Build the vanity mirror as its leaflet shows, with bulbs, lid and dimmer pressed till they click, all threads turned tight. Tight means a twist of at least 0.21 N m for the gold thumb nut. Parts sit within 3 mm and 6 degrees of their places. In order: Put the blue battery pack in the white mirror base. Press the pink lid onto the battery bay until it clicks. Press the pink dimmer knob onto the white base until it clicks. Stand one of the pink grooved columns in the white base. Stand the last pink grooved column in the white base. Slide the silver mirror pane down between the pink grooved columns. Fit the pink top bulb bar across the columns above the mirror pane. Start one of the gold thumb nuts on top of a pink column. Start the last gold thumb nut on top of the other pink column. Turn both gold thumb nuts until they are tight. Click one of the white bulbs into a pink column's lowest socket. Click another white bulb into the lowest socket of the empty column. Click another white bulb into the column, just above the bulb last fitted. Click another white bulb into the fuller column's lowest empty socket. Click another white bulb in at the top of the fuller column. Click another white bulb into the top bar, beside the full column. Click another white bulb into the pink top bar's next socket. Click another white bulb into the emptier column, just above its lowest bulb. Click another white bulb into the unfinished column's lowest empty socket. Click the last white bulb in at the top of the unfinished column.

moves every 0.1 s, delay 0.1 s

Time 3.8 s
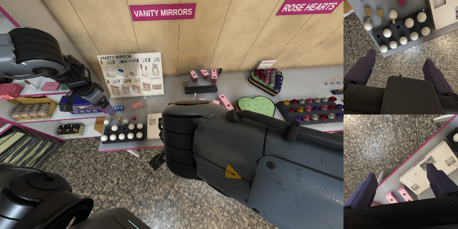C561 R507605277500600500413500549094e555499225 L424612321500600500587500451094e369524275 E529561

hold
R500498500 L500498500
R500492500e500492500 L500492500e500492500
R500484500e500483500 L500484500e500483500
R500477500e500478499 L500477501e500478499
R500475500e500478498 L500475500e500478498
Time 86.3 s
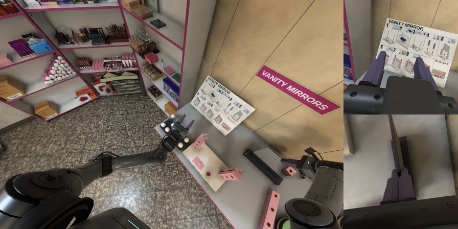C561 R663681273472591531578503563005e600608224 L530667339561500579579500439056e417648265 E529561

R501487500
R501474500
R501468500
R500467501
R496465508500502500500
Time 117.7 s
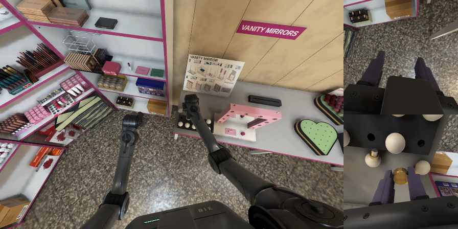C568 R530705339504598517401506490028e561648243 L448685318499592539585521451060e443651208 E490568

R485492469515500508500
R490494478514501507500
R495496489508501505500
R499498497503500502500
hold
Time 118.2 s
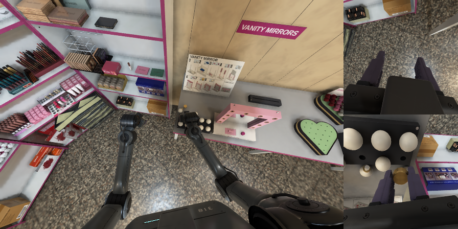C568 R524702326493592538400496491028e565651224 L448686318499592538585521451060e443651208 E490568

hold
hold
hold
R500501500 L499500500
hold
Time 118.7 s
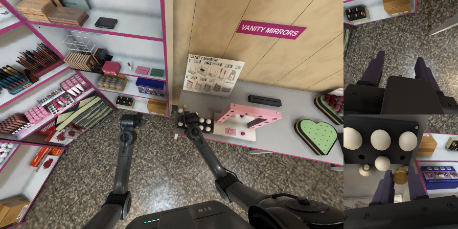C568 R524702326493592538400496491028e565651224 L448686318499592538585521451060e443651208 E490568

hold
L500500500
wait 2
B500500497
B500496489
R500500500 B500491477
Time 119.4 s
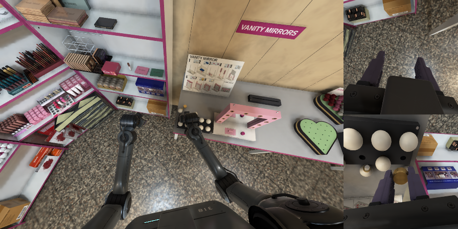C568 R523702326493592538400496491028e565651224 L448686318499592538585521451060e443651208 E490568

B499486465
B498482454
R500500499 B498479444
B497476436
B497474431
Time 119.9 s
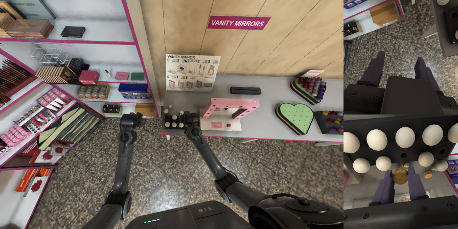C568 R524702326493592538400496491028e565651224 L448686318499592538585521451060e443651208 E490568

B497472427
B497471424
B496472424
B496472426
B497474430
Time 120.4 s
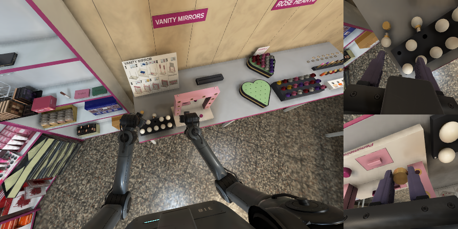C568 R524702326493592538400496491028e563651225 L448686318499593538585521451060e441651206 E490568

B497476436
B498479444
B498482453
B499486463
B499490474
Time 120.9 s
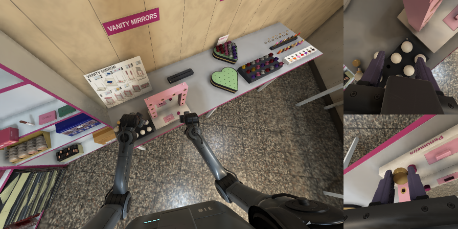C568 R524702326493592538400496491028e565651224 L448686318499592538585521451060e443651208 E490568

B500495487
hold
hold
hold
hold
